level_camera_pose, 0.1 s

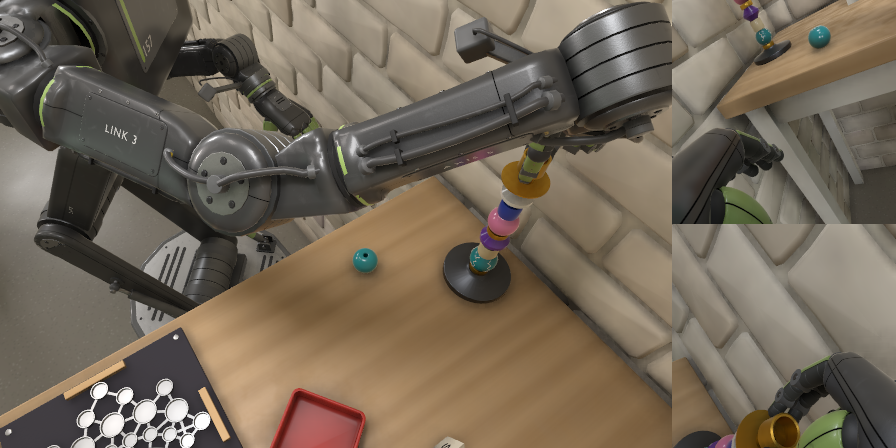R 225 390 353, -1 100 0, 52 1 86, 22, tips 17 27 124, 24 64 125, 6 64 125, -9 41 57, -21 40 52. L -79 690 618, 13 95 -30, -82 27 50, 96, tips 15 12 123, 21 -106 124, 4 -106 125, -13 -107 122, -28 -104 102. Base. Camera 1553, 1 83 56, 100 -1 0
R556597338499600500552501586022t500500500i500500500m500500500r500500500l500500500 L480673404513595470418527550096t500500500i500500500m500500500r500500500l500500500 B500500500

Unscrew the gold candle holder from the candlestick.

R556597338499600500555501583025t500498500i500502500m500502500r500499501l500499501
